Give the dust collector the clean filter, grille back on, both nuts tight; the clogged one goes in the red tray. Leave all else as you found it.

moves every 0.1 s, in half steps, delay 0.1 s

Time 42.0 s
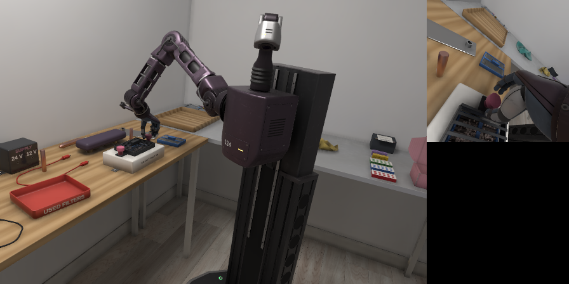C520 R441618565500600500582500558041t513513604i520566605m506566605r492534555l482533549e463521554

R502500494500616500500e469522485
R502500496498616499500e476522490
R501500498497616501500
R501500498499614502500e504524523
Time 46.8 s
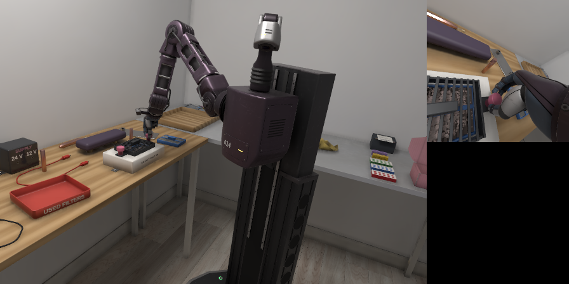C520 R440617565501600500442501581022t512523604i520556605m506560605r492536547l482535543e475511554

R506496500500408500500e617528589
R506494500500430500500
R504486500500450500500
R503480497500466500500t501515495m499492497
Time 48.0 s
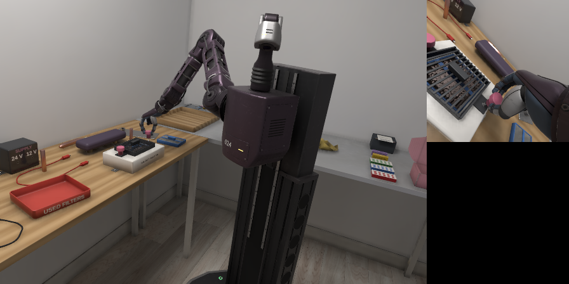C520 R437615568500600500406500533022t512525603i521557605m505561605r492536547l482535543e499516569

R451518525e472532517
R463524517499500502500e478536517
R482526508e490536520
R498520499t501507498i499497499m500496499e500528515
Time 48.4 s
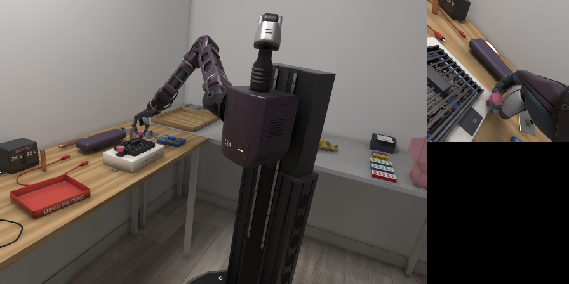C520 R430620571500600499405500533022t512525603i521557605m505561605r492536547l482535543e494523572

Rt500500501i500499500m500499500e504516510
Rt500498500i500502500m500502500
Rt500497500i500504500m500505500
Rt500492500i500508500m500508500r500500501l500500501
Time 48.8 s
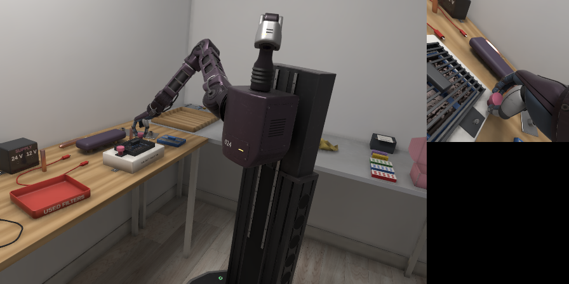C520 R431620571500600500406500533027t512522604i521559605m505563605r492536547l482535543e495525574

R499498497t500491500r500499504l501497503
Ri499504500m500500501r500499503l500499503
R499494497r500497503l501498503e502500501
R500474496501506498500r500498503l500500504e510488496
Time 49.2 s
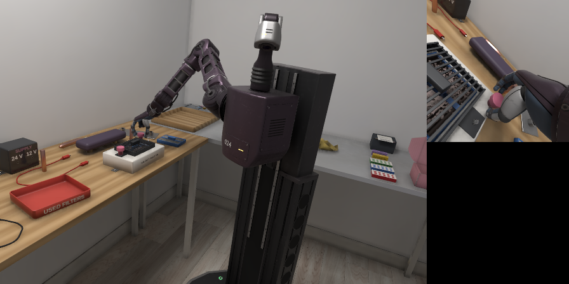C520 R430620571500600499406500533040t512513604i520565605m505567605r492534551l482533546e495525574

R501454492501518498500t501498501i500502501m500501500
R499454480500550500500r500500502
R498470467500582500500i500502500l500500501
R499486461500602500500t500499500r500500501l500500501
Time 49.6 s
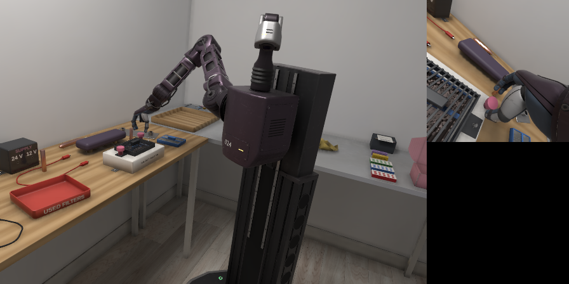C520 R430612566500600499428500569043t513511605i520567606m505568606r492533554l482533549e494521571

R499496461501608498500
R499500461501608498500r500501501e405522474
R499500459501608498500r500501501e396502449
R499500459503608499500e401494436
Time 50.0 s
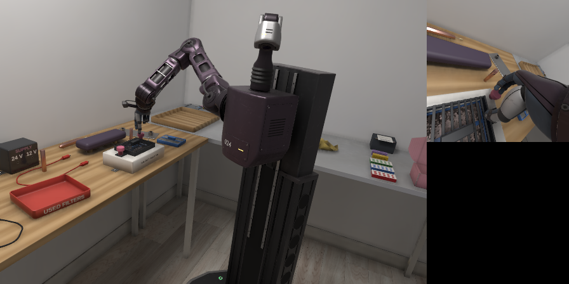C520 R430611560500600500487500599044t513511605i520568605m505568606r492534555l482533550e476524566

R499500459500610500500e413488428
R499500459500610500500e423480419
R499500459500610500500e430478411
R499500459500610500500e439482411
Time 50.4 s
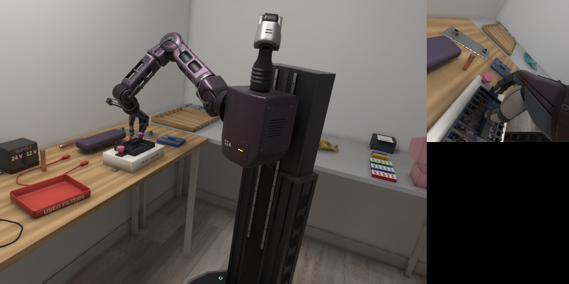C520 R430612552501600500562499579044t513511605i520568605m505568606r492534555l482533550e460521550

R497498460499608502500e452490422
R496498462499608502500e464502444
R495498464499608502500e477512476
R495498465499608502500e491516505
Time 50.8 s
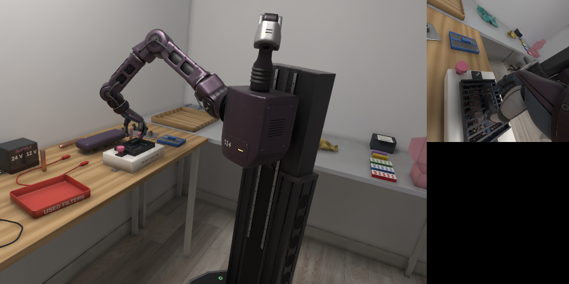C520 R429612543501600501599499512044t513511605i520568605m505568606r492534555l482533550e452521537

R494498467499608502500e504514523
R494498467499610502500
R492498467499610502500
R490498466500608500500
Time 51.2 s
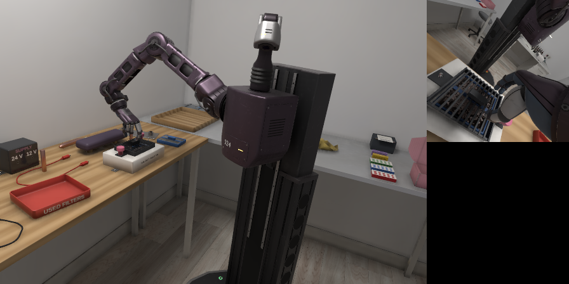C520 R427611536500600500579501439044t513511605i520568605m505568606r492534555l482533550e454522542

R488500465498608499500
R488500467500608500500
R486498466499610502500
R486498466499610502500
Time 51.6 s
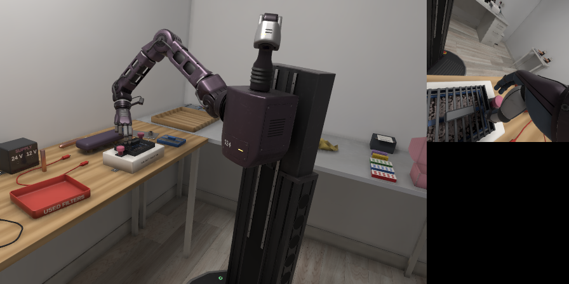C520 R424612530500600500513500401044t513511605i520568605m505568606r492534555l482533550e461517547

R485500468500606500500t500501500m500499500
R488510476500584500500t500510499i500495500m500495499r500500499
R492522482500560500500t500501500i500499500m500499500r499500500
R496530490500532500500t501513498i499493499m500493498r500500499l500500499
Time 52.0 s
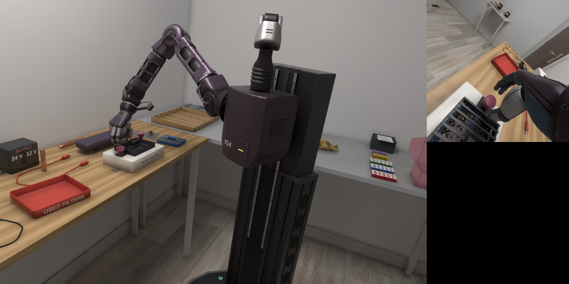C520 R422614524501600500452500412036t513516604i520565605m505565605r492534555l482533550e467515552

R500532496t500504500i500494500m500495500r500500501l500499500
R501522498501502503500i500490500m500491500
R501510498t499498501i501497501m500497501
Rt500497500i500496500m500502500
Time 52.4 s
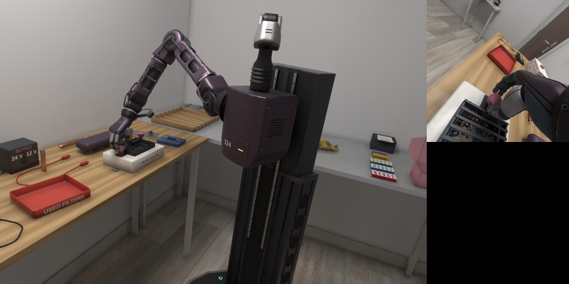C520 R422618524500600500447500415026t513520604i520558605m505559605r492534556l482532550e467519555

Rt502520494i499491497m500491496r500500499l501501499
Rt505540480i497480492m499480491r500500497l501501498
Rt506544474i497477490m499477489
Rt505537481i498481493m500481492l500500498
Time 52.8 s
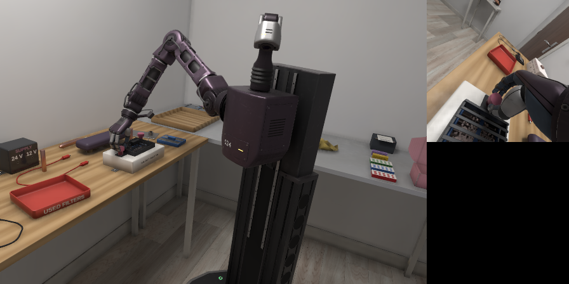C520 R422619524500600500448500415020t513524603i521555605m504558604r492534553l482533548e467519555

Rt504536482m501480492r500500498l500500498
Rt503534483i496483493m500481492r500500498
R499500497500486500500t501528489i496487496m499484494r500500498l500500498
R501500498500464500500t501523492i496490497m499488496r500500498
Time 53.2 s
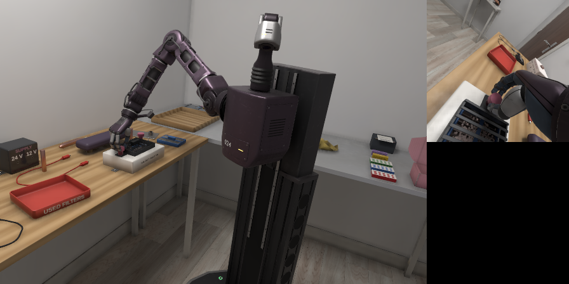C520 R422619524500600500451500413020t514523604i521554605m504558605r492534551l482533546e466519555

R498500499500436500500t501522492r500500498l500501498
R499500497500408500500t501519494i498491497m500490497r500500498
R499500497500392500500t499516495i499493498m501492497r500501498l500501498e446528459
R501500498500384500500t499519494i499492497m501491497
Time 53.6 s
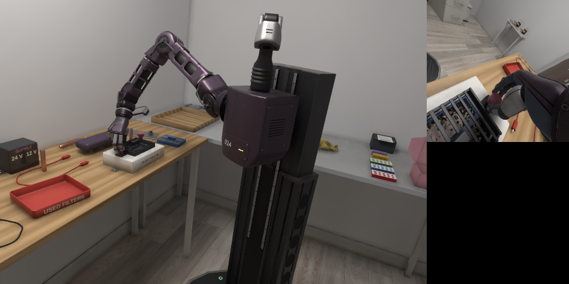C520 R422619524500600500507500400021t514522604i520555605m504557605r492534549l482534544e457522547

R502500496500382500500t499523492i498490497m501489496l500501499
R502500496500382500500t499525490i498489496r499501499e452532453
R502500496500384500500t500527489i498488496m500488495
R502500494500382500500t500528489m499487495
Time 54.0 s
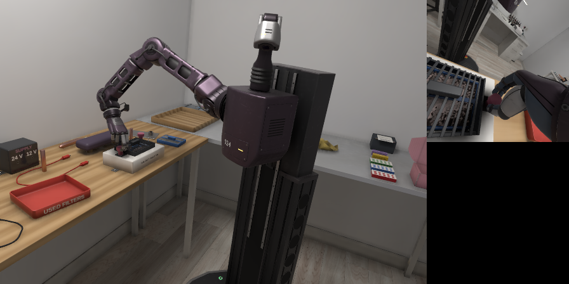C520 R422619525500600500579500438021t514522604i520554605m505557605r491535547l482535543e448528538

R502500494500382500500t500529488r500501499
R502500494500382500500
R503498493500382500500t499528489e487486436
R505500493500384500500e496476440
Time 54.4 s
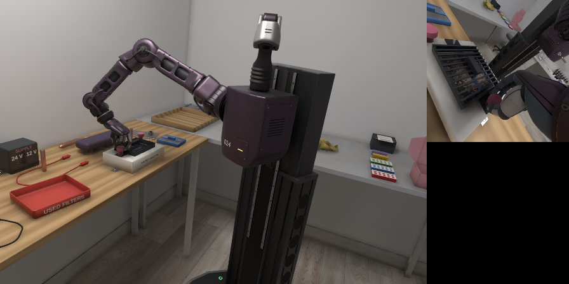C520 R421619525499600500598500517021t515522604i520555605m504556605r491536547l482535543e444527526

R507500494501384498500e503476467
R507498494499382497500t497527489i498489496m501489495e509478495
R509500495499382497500e514482519
R509500495498382499500t496526490m501490496e518482529
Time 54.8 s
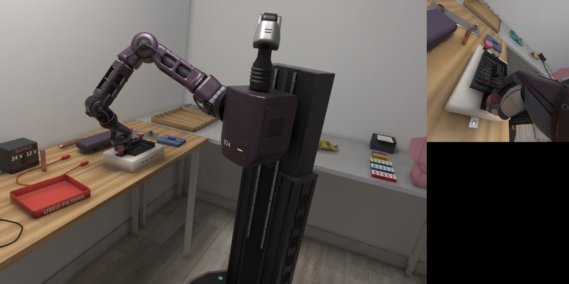C520 R421618524500600500553500585021t515522604i520555605m505556605r491536547l482535543e445522523

R508498497498384499500e522486541
R510498497500382500500t496527489m500488495e524486547
R510500497500382500500e529496566
R509500499500382500500e534496570
